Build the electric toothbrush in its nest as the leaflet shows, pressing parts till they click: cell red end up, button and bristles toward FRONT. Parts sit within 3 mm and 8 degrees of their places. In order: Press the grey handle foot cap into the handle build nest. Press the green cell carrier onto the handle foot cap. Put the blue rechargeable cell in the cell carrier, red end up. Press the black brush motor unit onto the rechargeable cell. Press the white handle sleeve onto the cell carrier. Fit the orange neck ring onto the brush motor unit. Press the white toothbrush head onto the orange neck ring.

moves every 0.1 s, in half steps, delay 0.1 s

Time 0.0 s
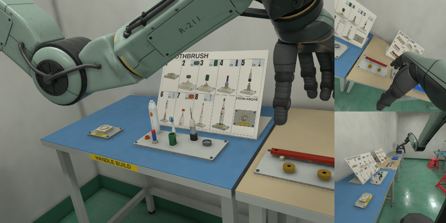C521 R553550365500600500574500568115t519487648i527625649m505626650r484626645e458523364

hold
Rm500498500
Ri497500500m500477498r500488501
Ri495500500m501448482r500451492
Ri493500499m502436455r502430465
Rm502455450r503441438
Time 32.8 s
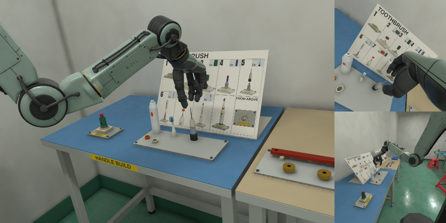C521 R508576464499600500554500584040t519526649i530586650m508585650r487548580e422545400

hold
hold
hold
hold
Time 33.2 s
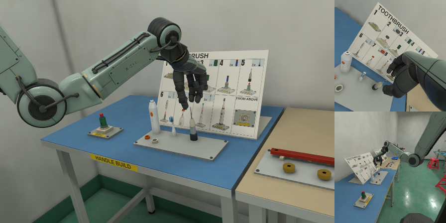C521 R508577463500600500554500584040t519526649i530586650m508585650r487548580e422545400

hold
hold
R500502500t500501500i500501500
R500514500t500505500i500497500m500496500
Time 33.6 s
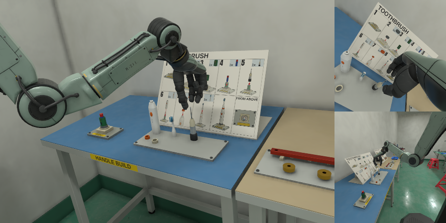C521 R508577463500600500554500584040t519526649i530586650m508585650r487548580e422545400

R499528502t500506500i500496500m500495500
R499546502t500505500m500495500
R498558499t500505500i500496500m500495500
R498562499t500505500i500496500m500495500
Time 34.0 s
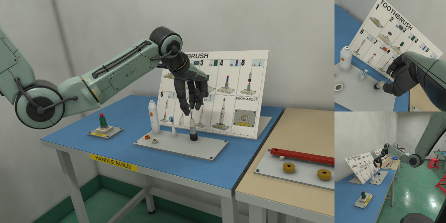C521 R508583464500600500554500584031t520532649i530582650m508581650r487548580e421546400

R500558500t500505500i500496500m500495500
R500542500t500504500i500496500m500495500
R500526500t500505500i500496500m500495500
R500512500t500505500i500496500m500495500
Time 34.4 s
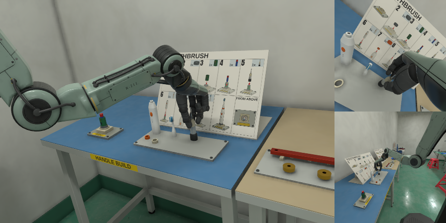C521 R508595464500600500554500584018t520538649i530577650m508574650r487548580e419546399

Rt500505500i500496500m500495500
Rt499500500i500496500m501498500
Ri500496500m500500499
Rt500500499i500495500
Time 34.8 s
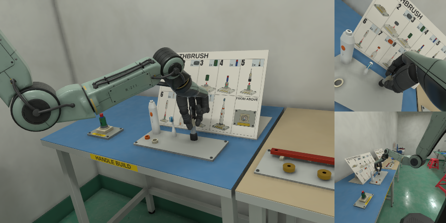C521 R508596464500600500554500584013t520539649i531572650m508570650r487548580e419547399

Rt501514496i499497499m500494498r500500498
Rt502522493i499494497m500490496r500500496
R500488500t502519494i499495497m500492497
R498472499t502519494i499492497m499490496r500500496
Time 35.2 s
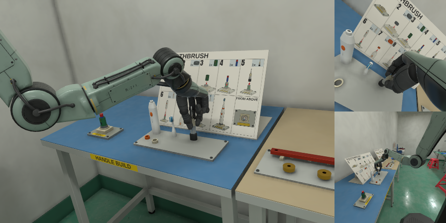C521 R508596464500600500554500584009t520542648i531572650m508570650r487548578e418547399

R495448502t502522492i498490496m499488495r500500497
R487426506i498490497r500500497
R465412512500498500500t502523491i498489496r500501497
R438410521t502526490i498488496m499487494r500501497
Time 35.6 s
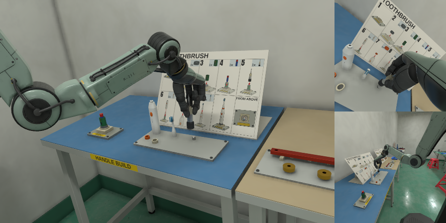C521 R506583464500600501554499584008t520543648i531572650m508569650r487549573e419546399

R413424527t502528489i498486495m499485493r500501497
R396442527t503530488i497485495m499484492r500501497
R385462527499498502500r500501497
R380476527r500501498
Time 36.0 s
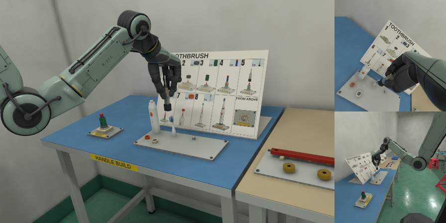C521 R486568470501600501554499584008t521544648i531571650m509569650r487550569e411548399

R381488532499498502500
R383496539
R385502548499498502500
R390504559t501529488i497485494r500501499
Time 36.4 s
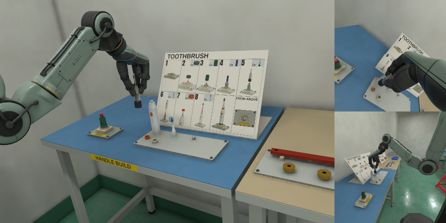C521 R461566477501600500553499585008t521544648i531572650m509569650r487551568e399551394

R395506567501498503500
R402510572
R404512573501498503500
R408514568
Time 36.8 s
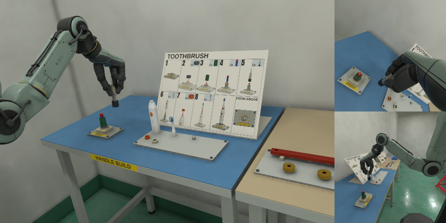C521 R441567490501600500552499585008t521544648i530572650m509569650r487552567e394551395

R419520555
R435524537
R462524520502498501500
R484522509
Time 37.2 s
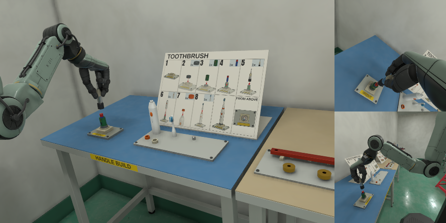C521 R423571502501600500552500585008t521544648i530572650m509569650r487552567e393551398

R497514501
Rt499522492i498488496m499487494
Rt499519493i499490496m499488494
hold
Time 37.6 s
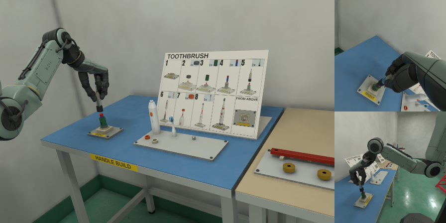C521 R421575503500600501551499586008t521543648i531572650m509569650r487552567e392551397

Rt499520493
hold
hold
R499504497501494496500
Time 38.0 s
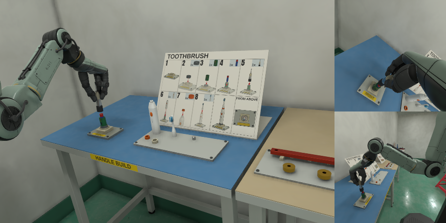C521 R421574503500600501551499586008t521543649i531571649m509569650r487552567e392551397

R498506493503490493500
R498504495503494493500
R499502497
R500502500
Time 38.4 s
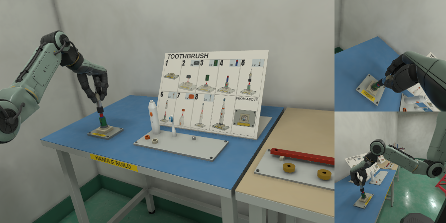C521 R421575503505600502547496588008t521543649i531571649m509569650r487552567e392551394

R502504501
R500508500
R500512500
R500518500
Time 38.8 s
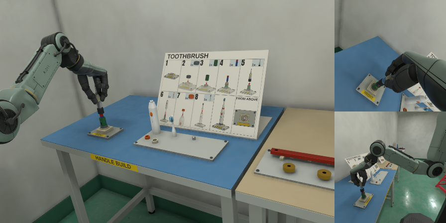C521 R421577503505600502547496588008t521543649i531571649m509569650r487552567e391551394

R500522500
R500524500
R500522500
R501522498t499521492m499487493
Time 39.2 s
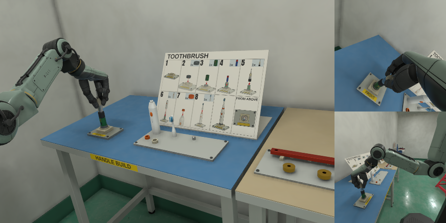C521 R421581503505600503547495588008t521543649i531571649m509569649r487552567e391551393

R501526498t500524491i497489497m498486493
R500526500t500527489i497487496m498484492
R500522500t503530487m499486493
R501512498i498486495m500486494
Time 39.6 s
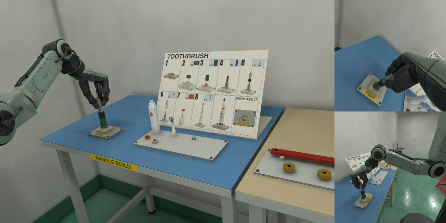C521 R421581503505600504547495588006t520544648i531571650m507568649r487552567e391551392

R501502498
R500500500
hold
hold
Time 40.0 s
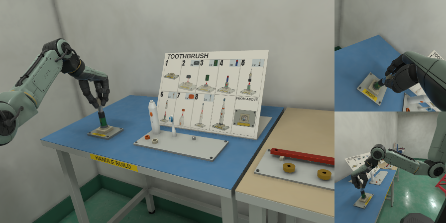C521 R421581503505600503547496588006t521544648i532572650m507567649r487552567e391552392

Rt501515495i498493498m500493497
R502498501t500499500i500499500m500499500
R502486501i500501500m500501500
R502470501
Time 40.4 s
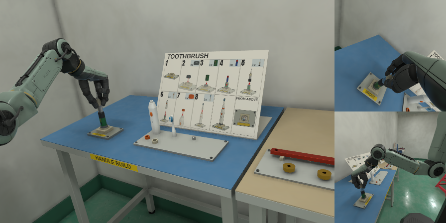C521 R421581502505600502547496588009t521542648i532572650m507568650r487552567e391551392

R507450498t500501499i500501499m500501499
R517442494t500500499m500501500
R549452484497502501500t499495500i500505500m500507500r500499503
R580466475t499491501i499508501m500510501r500498506
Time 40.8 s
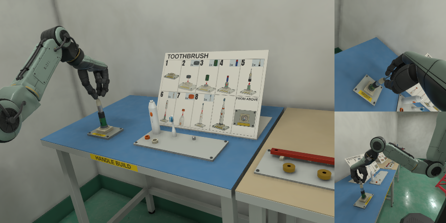C521 R424570502505600503547496588010t521542648i532574649m507569649r487552567e392551395

R602476468499504504500t499488501i499510501m501512501r500499506
R610484465499506504500t499488500i499511500m501512500r500499507
R612488465499506502500t499491500i499507500r500499506
R610494465497506501500i500503500m500505500r500498505
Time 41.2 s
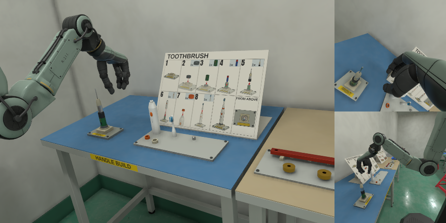C521 R446565495502600502550498586037t520529648i531586650m508584650r487550575e397551399

R608504464497506501500r500499503
R602512468499504502500i500499500
R580526475500504500500
R554536482
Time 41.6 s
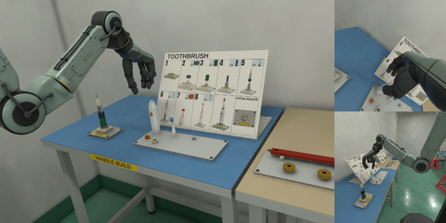C521 R466566488500600501553499585043t519525648i531588650m508587650r487548579e404549402

R527534491
R510524497
R501514498498502499500
R500504500
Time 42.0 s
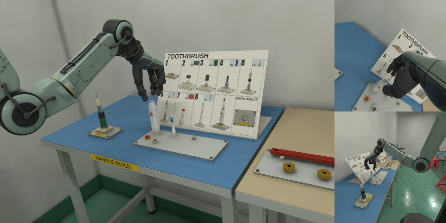C521 R474573485500600501554499584043t519525648i531587650m508587650r487548579e406549401

hold
hold
hold
R498512499t500503500i500496500m500496500
R498528499t500505500i500494500m500495500
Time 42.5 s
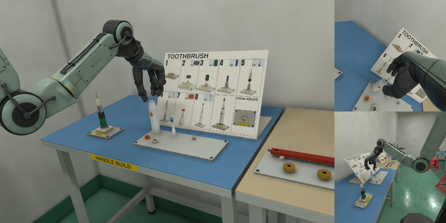C521 R474574485500600500554500584043t519525648i531587650m508587650r487548579e406549401

R498544499i500494500m500495500
R500550500t500504500i500494500m500495500
R500542500t500503500i500494500m500495500
R500528500t500503500i500494500m500495500
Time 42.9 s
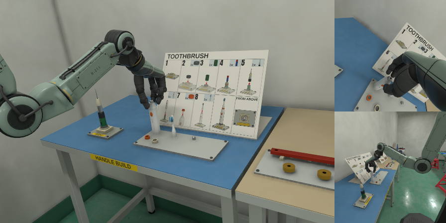C521 R474581485500600500554500584032t519530648i531581650m508582650r487548579e404550399

Rt500504500i500494500m500495500
Rt500504500i500494500m500495500
R500500500t500504500i500494500m500495500
Rt500501500i500498500m500499500
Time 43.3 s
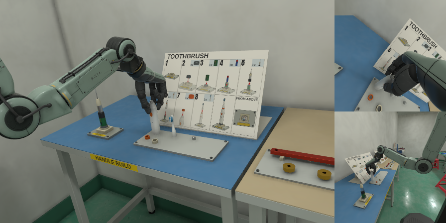C521 R474586485500600500554500584022t519533649i531573651m508575650r487548579e403550398

Rt501514496i498493497m500494497r500500499
Rt503529490i497486494m499488494r500500496
R500498500t504538485i497481492m499483492
R500486500r500500496
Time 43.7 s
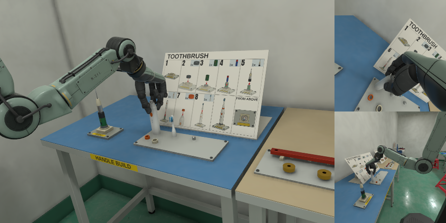C521 R474586485500600500554500584018t519535648i531572650m508573650r487548578e403550398

R498470499i496480493m499483492r500500497
R490450503m499482492r500500497
R476432508r500501497
R451416518
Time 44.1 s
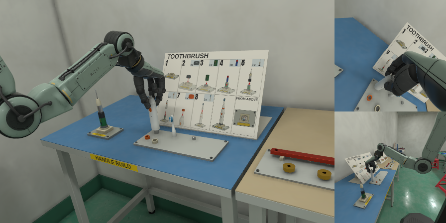C521 R473580486500600500555500584017t519536648i531571651m507573650r487548573e404550399

R426408525i496481492r500501497
R411410532
R404416534r500501497
R401420535
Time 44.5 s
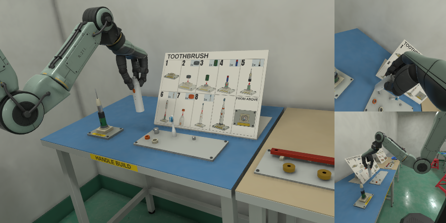C521 R459561490501600500555499584017t519536648i530571651m507573650r487550570e403549403

R398424536
R397428536m500483492r500501499
R399434534
R411450530
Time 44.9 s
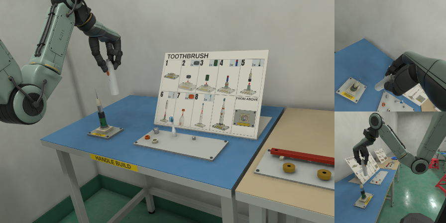C521 R440546497501600500555499584017t519536648i530571651m507573650r487551568e401547413

R428468526
R455492517
R477512509
hold
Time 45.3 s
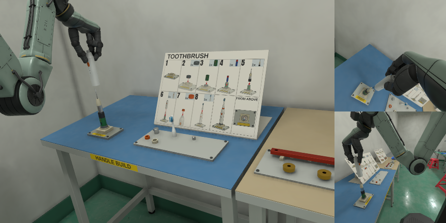C521 R421537503501600500555500584017t519536648i530571651m508573650r487551567e397545421

R500504500
hold
hold
hold
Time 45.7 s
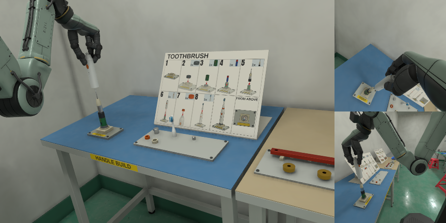C521 R421539503500600500555500584017t519536648i530571651m508573650r487551567e397545420

R499502502504506501500
R499506502507510503500
hold
R500502500502502501500
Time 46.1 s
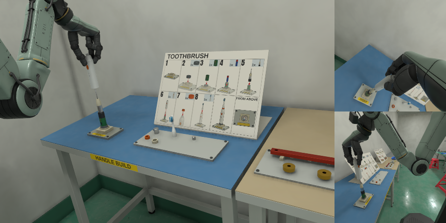C521 R420540504499600503558498581017t519536648i530571651m508573650r487551567e396546418

hold
R500504500
R500508500
R500516500
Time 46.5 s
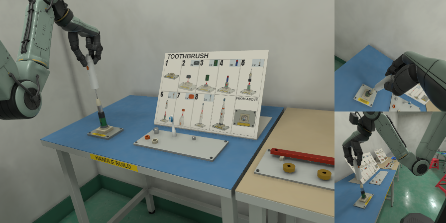C521 R421540504499600503558498581017t519536648i530571651m508573650r487551567e396546417

R500534500
R500552500
R500564500
R500572500
